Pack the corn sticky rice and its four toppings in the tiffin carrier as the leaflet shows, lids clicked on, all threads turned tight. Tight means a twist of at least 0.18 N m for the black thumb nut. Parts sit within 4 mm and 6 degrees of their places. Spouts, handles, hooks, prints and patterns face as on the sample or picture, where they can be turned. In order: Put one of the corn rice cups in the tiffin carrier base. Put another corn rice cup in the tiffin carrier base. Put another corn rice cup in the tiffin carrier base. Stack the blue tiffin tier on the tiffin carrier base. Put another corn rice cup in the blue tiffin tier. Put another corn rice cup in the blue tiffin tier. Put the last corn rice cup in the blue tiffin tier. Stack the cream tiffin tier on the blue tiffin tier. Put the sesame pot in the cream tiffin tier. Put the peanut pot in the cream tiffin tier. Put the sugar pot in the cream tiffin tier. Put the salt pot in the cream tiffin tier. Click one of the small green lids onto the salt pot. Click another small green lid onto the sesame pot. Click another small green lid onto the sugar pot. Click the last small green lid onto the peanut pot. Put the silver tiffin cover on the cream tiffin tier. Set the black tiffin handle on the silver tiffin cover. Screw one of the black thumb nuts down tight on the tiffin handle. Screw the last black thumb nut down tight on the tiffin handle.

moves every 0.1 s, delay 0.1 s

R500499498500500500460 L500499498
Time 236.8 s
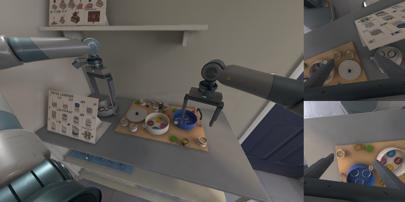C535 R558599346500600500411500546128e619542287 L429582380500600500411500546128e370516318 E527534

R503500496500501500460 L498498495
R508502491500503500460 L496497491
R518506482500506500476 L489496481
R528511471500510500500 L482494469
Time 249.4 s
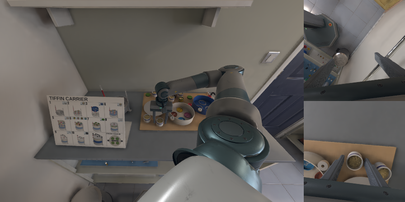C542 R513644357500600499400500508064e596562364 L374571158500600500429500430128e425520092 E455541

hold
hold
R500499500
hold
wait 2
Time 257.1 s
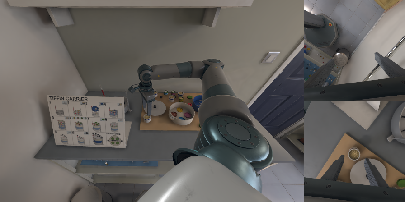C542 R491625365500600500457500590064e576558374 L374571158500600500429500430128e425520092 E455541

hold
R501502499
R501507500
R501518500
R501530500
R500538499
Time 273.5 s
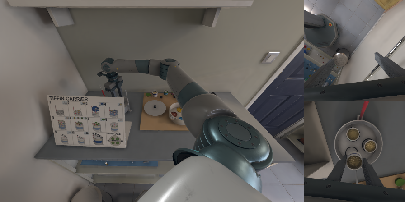C542 R438626391500600501539499592048e523559380 L375571157500600500429500430128e426521092 E455541

R501500497
hold
hold
hold
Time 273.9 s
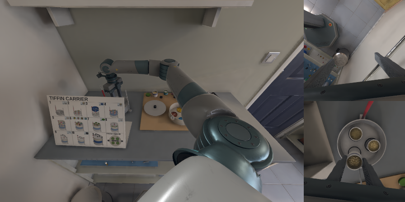C542 R438627389500600500540500592048e523560379 L375571157500600500429500430128e426521092 E455541

hold
R502499500
hold
R503499501
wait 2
R501499500
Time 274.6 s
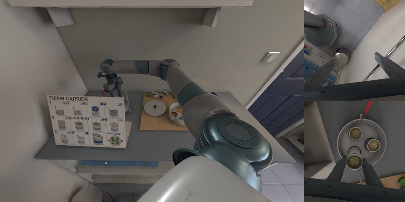C542 R439627389500600500540500592048e523560380 L375571157500600500429500430128e426521092 E455541

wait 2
R501505499
R501513499
R502526499e499511499
R501536500e498514499
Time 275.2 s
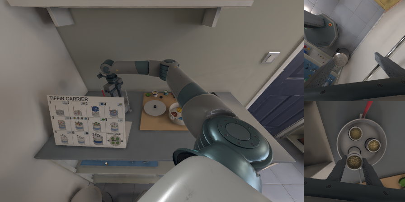C542 R438628389500600500540500592048e523560380 L375571157500600500429500430128e426521092 E455541

R501537500
R501533499
R501523499
R502516500
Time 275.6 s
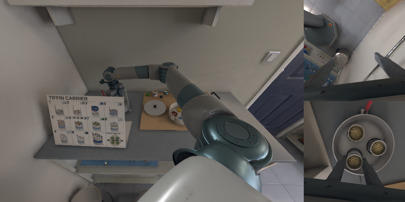C542 R438639389501600500540500592048e523564379 L375570157500600500429500430128e426520092 E455541

R501509500
R501505500500500501510
hold
hold
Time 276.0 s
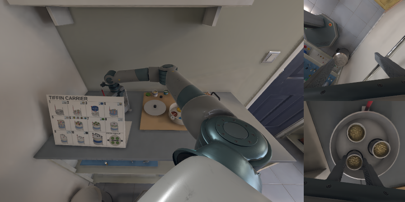C542 R438643389500600500540500592050e522567379 L375570157500600500429500430128e426520092 E455541

R501499500500500500500
hold
hold
R502493500
R502484500
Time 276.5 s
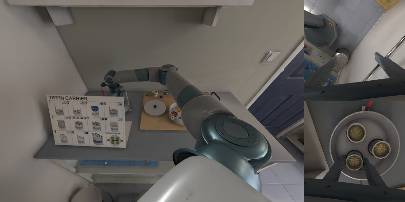C542 R438644389500600500540500592058e523567379 L375570157500600500429500430128e426520092 E455541

R502468501
R504455504
R512449516
R522450529
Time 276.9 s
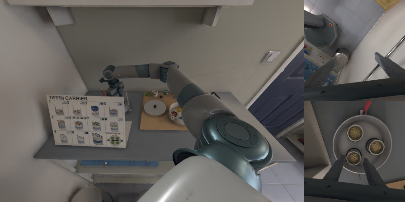C542 R439636389500600500540500592058e523563379 L375570157500600500429500430128e426520092 E455541

R531456541
R536462548500500500497
R540465549
R544466546500500500497
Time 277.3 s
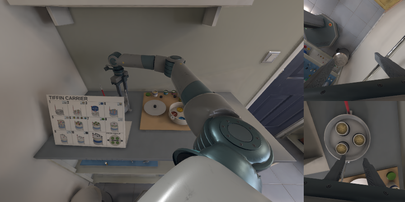C542 R448619403500600500540501592055e530556380 L375570157500600500429500430128e426520092 E455541

R551467537500499500500
R557468527501498500497
R563469515501496499500e551486497
R566471504501495499497e556488495
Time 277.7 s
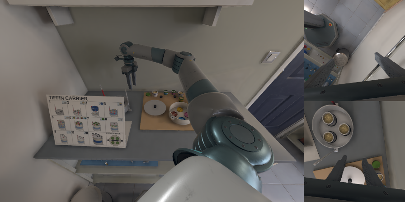C542 R465609415499600500538500592049e541551381 L375570157500600500429500430128e426520092 E455541

R568474494500495499500e560491492
R567478486500495500497e562495489
R567480479499495500500e561497486
R566482475499495500497e562497482
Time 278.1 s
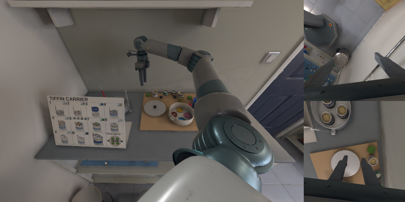C542 R487602413500600501533499594043e560549378 L375571157500600500429500430128e426521092 E455541

R566484472499494499500
R566486471499495499497
R567489472499495499500
R568493473499495500497
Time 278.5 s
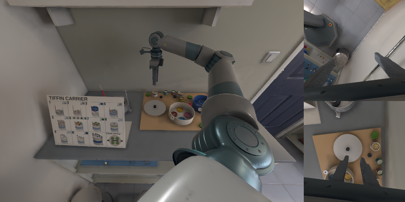C542 R508596405500600501527499596037e581548372 L374570158500600500429500430128e425520092 E455541

R568496474499495500500
R569499474499495500497
R569502475499496499500
R569505476500496499497
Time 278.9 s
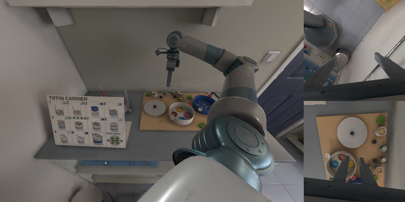C542 R531595396499600500521500598031e601551361 L374570158500600500429500430128e425520092 E455541

R569508478500497499500
R569511479500497500497
R569513480499497500500
R568516480
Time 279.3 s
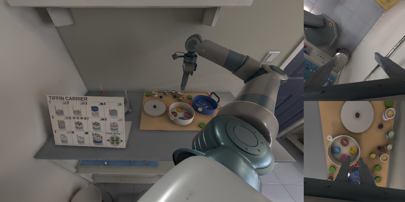C542 R553598389500600501518499598025e618554345 L374570158500600500429500430128e425520092 E455541

R568518481499497499500e539500444
R568518481e536494442
R568517482500497499500e531492440
R567518482500498500497e528496442
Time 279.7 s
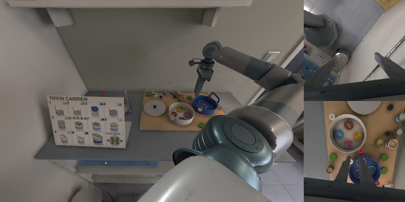C542 R576604383500600500514500599025e632556326 L374571158500600500429500430128e425521092 E455541

R564524483500498500500e524501446
R559531485500498500500e519504451
R546541488e513507462 Le500501499
R531547492e508507474
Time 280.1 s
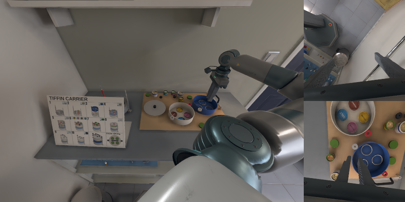C542 R597612378499600500512500599022e640555308 L374571158500600500429500430128e425520092 E455541

R516541496e504506486
R507531498e502505494 Le501498500
R502517499
hold
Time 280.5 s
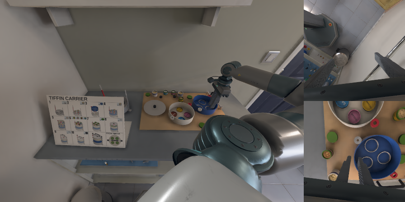C542 R603625376500600499511501599022e642557302 L374570158500600500429500430128e424521092 E455541

hold
R499499500
hold
hold
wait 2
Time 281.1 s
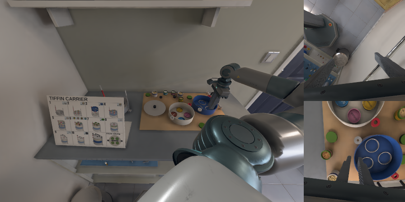C542 R603627376500600500512500599022e642558301 L374571158500600500429500430128e425520092 E455541

R498500500
hold
hold
R499499500
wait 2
R500504500
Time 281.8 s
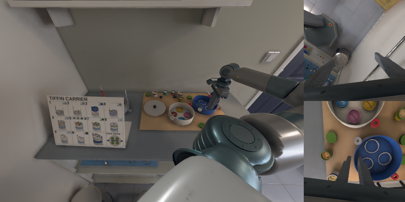C542 R602627376500600500512500599022e642558302 L374571158500600500429500430128e425520092 E455541

R500509500
R500519500
R500527499e500505500
R500530499e500506500
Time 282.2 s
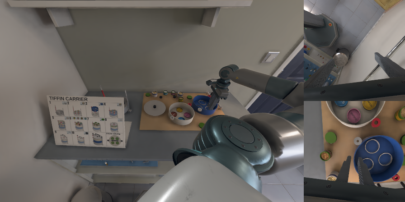C542 R602630376500600500512500599022e642558302 L374571158500600500429500430128e425520092 E455541

R500528499e499507502
R500521500e499505502
R500515500
R500508500
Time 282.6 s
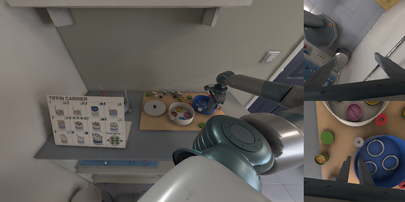C542 R602639376500600499512501599022e641560302 L374570158500600500429500430128e425520092 E455541

hold
hold
hold
R500500500500500500478
hold
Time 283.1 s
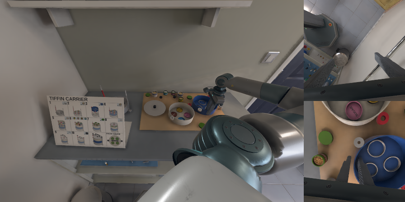C542 R602641376500600500512500599022e641560303 L374571158500600500429500430128e425521092 E455541

hold
hold
hold
R500499499500500500500
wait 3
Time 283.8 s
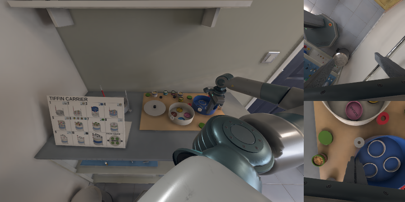C542 R602642376500600500511500599002e641560302 L374571158500600500429500430128e425521092 E455541

R499493500
R499485500
R498469501e501494498
R495455501501498500500e500493500
R484444503501494500500e498494507
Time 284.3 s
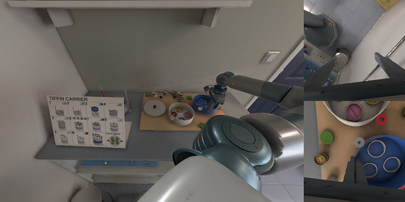C542 R602638376500600499511501599002e641559302 L374571158500600500429500430128e425521092 E455541

R471442505500489500500e495493518
R456449508500484499500e491492531
R445459510500480499500e487493540
R438467511500477500500e482494548
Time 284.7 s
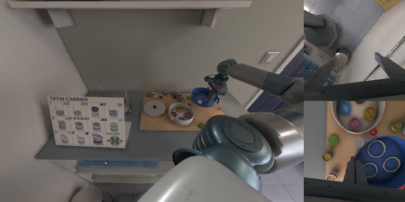C542 R595620378500600500501500600002e640557307 L374571158500600500429500430128e425521092 E455541

R435470512500476500500e478498551
R434471512500475500500
R434471512501476500500
R434471511500476501500
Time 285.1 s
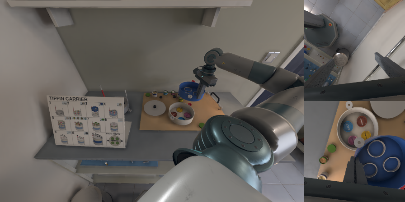C542 R574609382501600500475500597002e633555323 L374571158500600500429500430128e425520092 E455541

R435472511500476501500
R434473511500475501500
R434475512501475500500
R433477511501475500500
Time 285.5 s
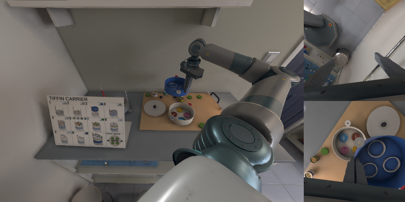C542 R552600386500600499449501586002e621554342 L374571158500600500429500430128e425520092 E455541

R433479511501475501500
R433482511500475501500
R434484511500475501500e444493540
R434486511501475500500e442491537
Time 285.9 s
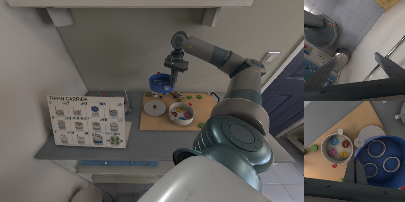C542 R530593390500600500426501567002e604552358 L374571158500600500429500430128e425520092 E455541

R433488511501475501500
R433490511501475501500
R434493511501475501500
R434495511501475501500
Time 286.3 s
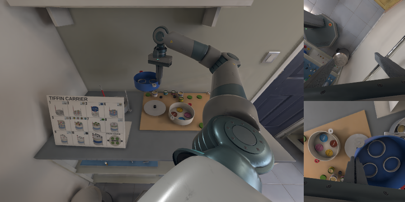C542 R508589394501600499410501543002e584549370 L374571158500600500429500430128e425520092 E455541

R434497511501475501500e439490519
R434498511501476501500e440486515
R434499512501476501500e439486512
R434499512501475501500e437488509
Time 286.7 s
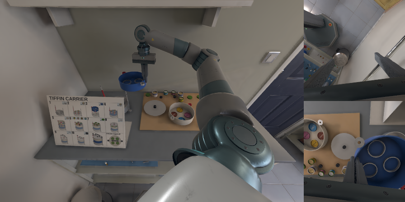C542 R486588398501600499401501516002e564547377 L375571158500600500429500430128e426520092 E455541

R434499511501475501500e439484505
R438498510501476501500e440484502
R444498510501479501500
R457498508501484501500
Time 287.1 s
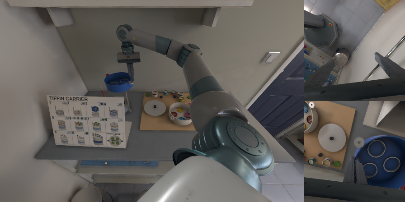C542 R464589402501600499401501487002e543542380 L375571157500600500429500430128e426521092 E455541

R470498506501489501500
R484498503
R494499501500497501500
hold
